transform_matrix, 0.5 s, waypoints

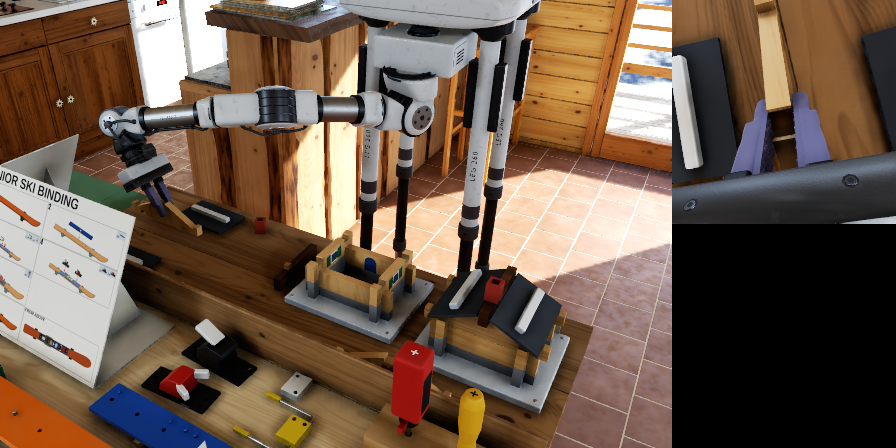R 696 -402 58, 5 53 -85, 100 -9 1, 16. Base. Camera 1568 524 750, -75 -41 -52, -48 88 0
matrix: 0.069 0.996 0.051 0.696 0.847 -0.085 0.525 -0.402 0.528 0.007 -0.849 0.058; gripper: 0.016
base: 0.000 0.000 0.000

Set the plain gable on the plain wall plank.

matrix: 0.061 0.997 0.038 0.711 0.848 -0.072 0.526 -0.208 0.527 0.000 -0.850 0.116; gripper: 0.000
